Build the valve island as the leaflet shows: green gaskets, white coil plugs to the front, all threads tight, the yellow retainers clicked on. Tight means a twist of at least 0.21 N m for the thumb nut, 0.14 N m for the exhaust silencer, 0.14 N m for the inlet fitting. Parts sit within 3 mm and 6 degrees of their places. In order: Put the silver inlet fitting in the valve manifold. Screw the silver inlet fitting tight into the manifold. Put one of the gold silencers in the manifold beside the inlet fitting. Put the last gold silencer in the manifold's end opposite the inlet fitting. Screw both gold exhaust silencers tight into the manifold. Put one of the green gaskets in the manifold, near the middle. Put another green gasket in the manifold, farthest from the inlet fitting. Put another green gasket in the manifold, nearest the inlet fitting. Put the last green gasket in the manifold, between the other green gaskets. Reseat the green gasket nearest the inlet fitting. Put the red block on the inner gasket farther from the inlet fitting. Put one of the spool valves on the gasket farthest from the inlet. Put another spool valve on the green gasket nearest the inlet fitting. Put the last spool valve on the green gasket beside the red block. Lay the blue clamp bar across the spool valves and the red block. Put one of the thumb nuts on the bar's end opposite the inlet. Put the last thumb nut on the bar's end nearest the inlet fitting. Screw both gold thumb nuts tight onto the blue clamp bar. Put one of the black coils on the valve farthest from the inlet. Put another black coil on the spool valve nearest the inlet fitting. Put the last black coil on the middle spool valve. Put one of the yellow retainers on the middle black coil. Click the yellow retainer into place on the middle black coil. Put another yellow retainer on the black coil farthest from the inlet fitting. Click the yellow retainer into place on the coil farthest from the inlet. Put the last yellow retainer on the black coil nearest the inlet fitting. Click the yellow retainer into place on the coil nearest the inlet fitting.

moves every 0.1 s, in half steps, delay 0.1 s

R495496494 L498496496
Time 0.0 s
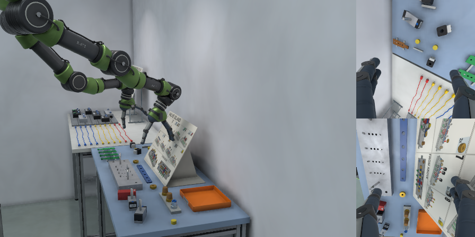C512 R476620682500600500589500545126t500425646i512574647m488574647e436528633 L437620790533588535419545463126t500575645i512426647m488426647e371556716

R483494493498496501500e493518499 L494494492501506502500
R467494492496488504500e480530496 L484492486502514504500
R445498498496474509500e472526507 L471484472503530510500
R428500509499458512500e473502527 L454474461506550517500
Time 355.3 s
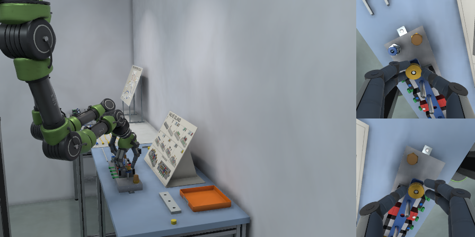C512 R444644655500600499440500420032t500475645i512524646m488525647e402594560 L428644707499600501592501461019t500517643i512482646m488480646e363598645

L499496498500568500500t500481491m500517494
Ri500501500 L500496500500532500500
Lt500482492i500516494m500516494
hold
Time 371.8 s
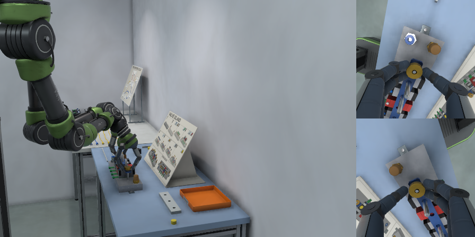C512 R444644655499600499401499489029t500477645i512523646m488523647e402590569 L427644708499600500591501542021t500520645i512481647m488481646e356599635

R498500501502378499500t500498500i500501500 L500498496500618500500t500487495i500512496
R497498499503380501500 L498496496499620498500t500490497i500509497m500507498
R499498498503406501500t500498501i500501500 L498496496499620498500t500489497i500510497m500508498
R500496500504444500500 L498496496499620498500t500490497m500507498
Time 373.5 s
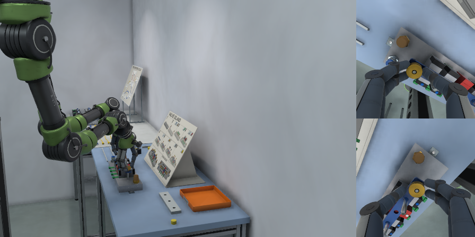C512 R444644655500600500446500416032t500475646i512524646m488524647e402594560 L427644707499600500571501429021t500519645i512481647m488481646e366598649

R499500498500502500500t500506500i500496500m500495500 L500496500500458500500t500501500i500499500m500499500
R499500498500510500500i500496500m500496500 L500496500500420500500t500502500i500498500m500498500
R498500496500542500500t500505498i500497499m500496499 L500496500500394500500t500503500i500496500m500497500
R500498496500578500500t500512495i500492497m500490496 L499498498502384499500t500503500i500496500m500497500
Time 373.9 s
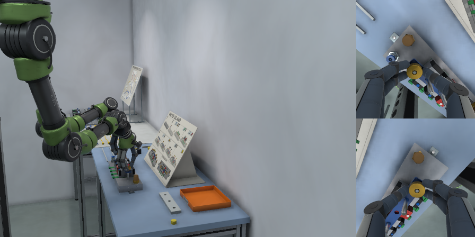C512 R444644655500600500440500420023t500480646i512520646m488520647e402593561 L428644708499600500592501461026t500522645i512479647m488478646e363598644

R500498496500606500500t500518492i500489496m500486495 L499498498502382499500
R500498496499618498500t500515494i500491497m500488496 L497498499502382499500t500502500i500498500
R500498496499622498500m500487496 L497498499502384499500t500502500
R498498496499624498500 L498498501504390498500m500499500
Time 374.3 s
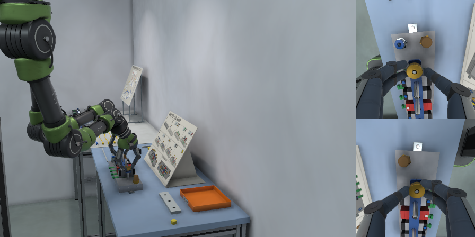C512 R444644655499600500403499474020t500482645i512517645m488520646e402591568 L427644708499600499595502530031t500524645i512476647m488476647e357599636

R498496496499624498500 L500498500504422498500
R500496496499616498500 L501498497t500501500
R500496496499582498500 L501498497502488499500
hold
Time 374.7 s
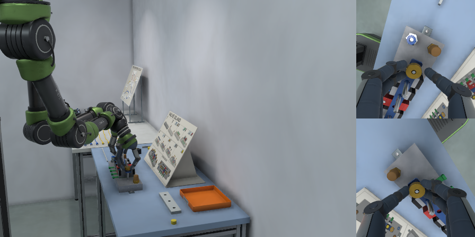C512 R444644654500600500409500541020t500482644i512518645m488520647e404585578 L428644708500600500579500561033t500526645i512476647m488475647e355599634

hold
R501496497500502500500
hold
Rt500512496i500492498
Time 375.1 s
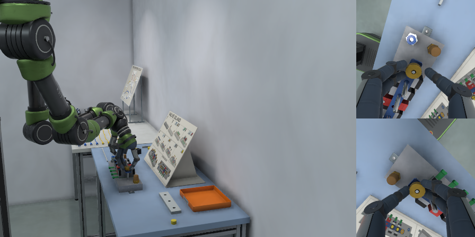C512 R444644654500600500411500546020t500482644i512518645m488520647e404585579 L428644708500600500579500561033t500526645i512476647m488475647e355599634

hold
Rm500487496
Rt500511496i500492498 L498498496
Ri500493498m500488496 L498500496
Rt500510497
R499498498t500509497i500494498m500489496
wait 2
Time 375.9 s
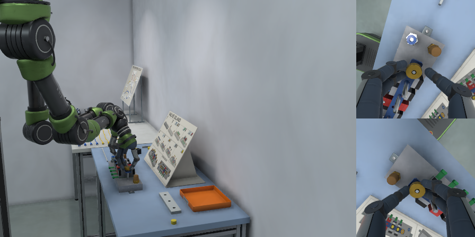C512 R444644654500600500411500546020t500482645i512518646m488520647e404584580 L427644708500600500580500561033t500526645i512476647m488475647e355599634

R499498498500498500500t500504498i500497499m500495498 Lt500496500i500506500m500505500
R499498498500490500500t500501500i500500501m500500501 L498498496500502500500
R499498498500456500500t500499500i500501500m500501500 Lt500496500i500506500m500505500
R500498500502418499500t500497500i500503500m500503500 L499498498500508500500t500496500i500501499m500504500
R500498500502390499500t500496500i500504500m500504500 L501498497500540500500t500498500i500503499m500502500
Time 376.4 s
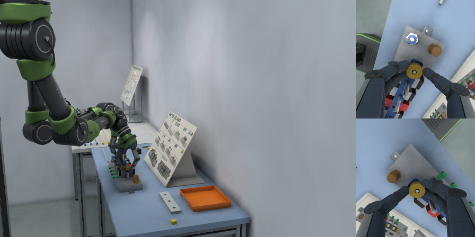C512 R444644655500600500403500526024t500480645i512520646m488522647e403587576 L427644708500600500580500559024t500521645i512480647m488480647e355599634

R500498500502380499500i500504500m500504500 L501498497500576500500t500493497i500508497m500506498
R500498500502378499500t500497500m500502500 L500498496500604500500t500489495i500512496m500509496
R498500501502380499500t500497500 L501498497499616498500t500489495i500512496
R497498499502380499500 L501498497499620498500t500488496m500509497
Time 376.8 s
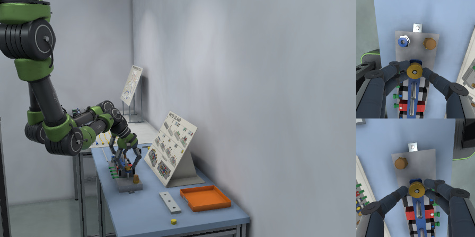C512 R444644655499600499411499455032t500476645i512524646m488525647e401592565 L427644707499600500599501511020t500519644i512482646m488483645e358599637

R497498499502386499500 L500496496499620498500t500487495i500513496m500510497
R499498498502420499500 L500496496499620498500t500484494i500515495m500513496
R500498500502458499500 L498496496499612498500
L498496496498580501500i500516494m500513495
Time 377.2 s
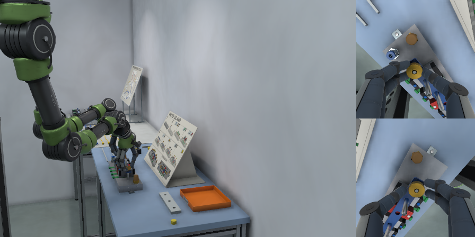C512 R444644655500600500445500416033t500474645i512524646m488525647e402593561 L427644707500600500582500443019t500518644i512482646m488483646e364598646

Lt500485494
Lt500486495i500515495m500512496
L501496497500502500500
hold
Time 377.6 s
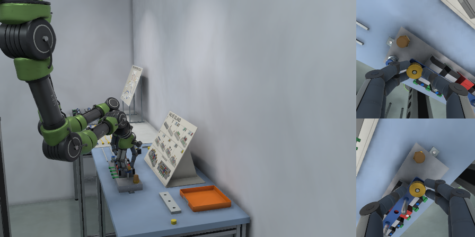C512 R444644656500600500446500416033t500474645i512524646m488525647e402593560 L427644707500600500571500429019t500518644i512482646m488483646e366598649

Lt500487495i500514495m500511496
Rt500504500i500496500m500495500 Lt500491497i500510497m500508497
R500500496t500505500i500495500m500494500 L499496498500498500500t500497499i500504499m500503499
R500498496501502502500 L499496498500490500500t500501500i500499500m500499500
Rt500501500i500499500m500499500 L499498498500456500500t500502500i500498500m500498500
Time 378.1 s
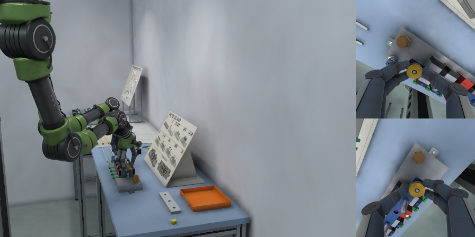C512 R444644655500600500446500416025t500479645i512520647m488521647e402594560 L427644707500600500572500430021t500519644i512481647m488481646e366598649

R499498498500510500500t500505498i500497499m500495498 L502498499500420500500t500503500i500497500m500497500
R498500496500542500500t500511495i500492497m500491496 L500498500500394500500t500503500i500497500m500497500
R500500496500578500500t500512495i500491497m500490496 L499498498502384499500
R500498496500606500500t500509497i500494498m500492497 L497498499502382499500t500501500
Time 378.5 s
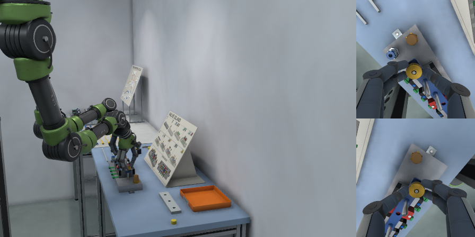C512 R444644655499600500430499429020t500481644i512518645m488519646e402593562 L428644707499600499597501477028t500522644i512477647m488478646e361599642

R500498496499618498500t500511496i500493498m500490497 L497498499502382499500
R500498496499622498500t500513495i500491497m500489496 L497498499502382499500t500501500i500498500m500499500
R500498496499624498500t500515494i500490496m500487496 L500498500502388499500t500502501m500498500
R500496496499624498500t500512495i500492497m500489496 L500498500504422498500
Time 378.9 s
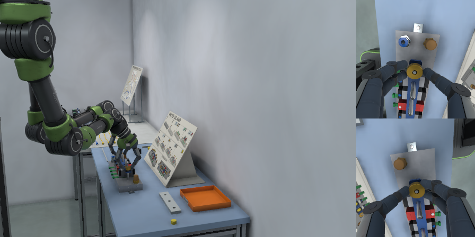C512 R444645655499600500400499493019t500482644i512517645m488519646e402590570 L427644708499600499589501546030t500523644i512476647m488477646e356599635

R500496496499616498500t500511496m500490497 Lt500502501
R500496496499582498500i500493498
Rt500512496i500491497m500489496 Lt500501500
R500496496500514500500t500514494i500489496m500486495
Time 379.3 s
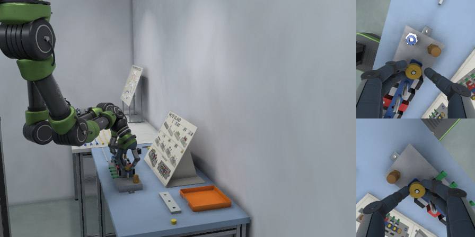C512 R444644654500600500411500545019t500482644i512518646m488519646e404585579 L427644708500600500580500561033t500525645i512475647m488476646e355599634

Rt500516493i500487495m500485494
Rm500484494
R498498496t500515494
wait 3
R499498498500496500500t500513495i500489496m500487495 Lt500498500i500503500m500502500
R501496497500488500500t500505498i500495498m500494498 L500498496t500495500i500505500m500505500
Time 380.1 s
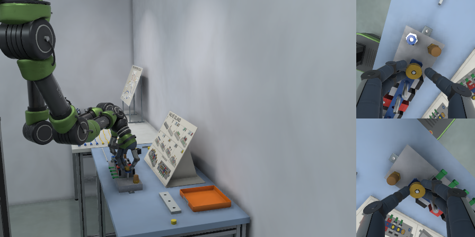C512 R444645654500600500412500547019t500483643i512518645m488519646e404584579 L427644708500600500580500560033t500526645i512475647m488476646e355599634

R499496498500454500500t500499500i500501500m500501500 L500498496500502500500i500505500
R500496500501416502500t500498500i500502500m500502500 L500498496500508500500t500496500i500505500m500505500
R500498500501388502500t500497500i500502500m500503500 L500496496500540500500t500498499i500502499m500502499
R500498500502378499500i500502500 L500498496500576500500t500492497i500507498m500507498
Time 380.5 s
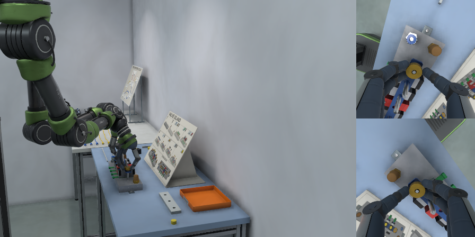C512 R444644655499600499402499519023t500480644i512520646m488521646e403588574 L428644708500600500582500558024t500521645i512480647m488479647e355599634

R498498501502376499500 L501498497500604500500t500486494i500512495m500511496
R498498501504376498500 L501498497500616500500t500484493i500513495m500512496
R498498501503378501500 L498498496500618500500t500484493i500514495m500512496
R498498501504386500500 L498496496499620498500t500482493i500515495m500514495
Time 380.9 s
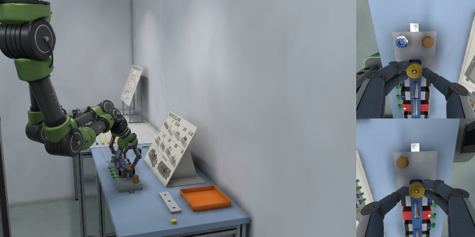C512 R444644655499600499415499448026t500479644i512521646m488523646e402593563 L428644707499600500600501502020t500518644i512481646m488481646e359599639

R498496501504420498500 L498496496499620498500t500482493i500516494m500515495
R499496498504458498500 L498496496499614498500
R499498498 L498496496499580498500
hold
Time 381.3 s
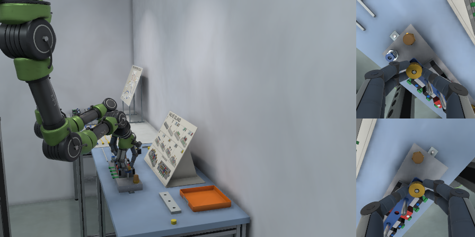C512 R444644655500600500446500416027t500479644i512522646m488523646e402594560 L427644707500600500577500437019t500518644i512481646m488481646e365598648

hold
Lt500484494i500515495m500514495
hold
Rt500500502i500498501m500497501 Lt500488496i500511497m500510497
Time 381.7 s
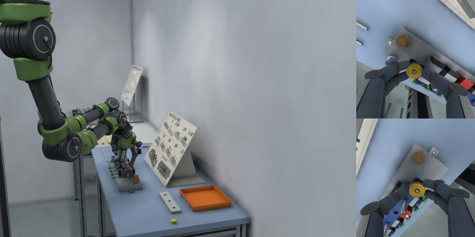C512 R444644655500600500446500416027t500479644i512522646m488523646e402594560 L427644707500600500571500429020t500518644i512481646m488481646e366598649

Rt500501502i500497501m500496501 L499496498500498500500t500496499i500504499m500504499
R498498496500502500500 L499496498500490500500t500501500i500499500m500499500
Rt500503499i500497499m500497499 L500498500501458502500t500502500i500498500m500498500
R499498498500508500500t500513495i500490496m500490496 L500498500501420502500t500503500i500497500m500497500
R501500497500540500500t500520491i500485494m500485494 L499498498500394500500
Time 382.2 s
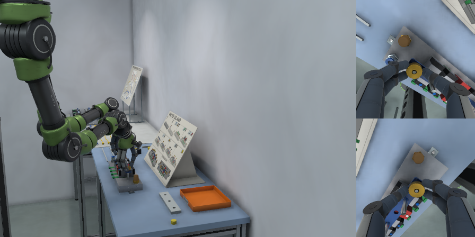C512 R444644655500600500445500417022t500480645i512519646m488519646e402594560 L428644707499600500584501446025t500521644i512479646m488478646e364598646

R500498496500578500500t500517493i500487495m500487495 L499498498502384499500
R500498496500608500500t500517493i500486495m500486495 L499498498502382499500
R500498496500620500500i500486496 L497498499502382499500t500501500i500498500m500499500
R500498496500624500500t500518493i500485495m500486495 L497498499502382499500t500503500
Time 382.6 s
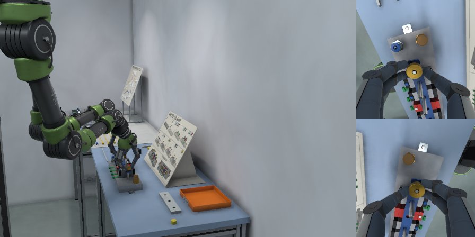C512 R444645655499600500410499457020t500481644i512519646m488518646e401592565 L427644707499600499599501513028t500522645i512477647m488477646e358599638

R499496494499624498500 L498498501502390499500t500503501i500498500m500498500
R499498494499624498500 L500498500504422498500
R500498496499616498500 Lt500502501
R500496496499582498500t500516494i500486496m500487496
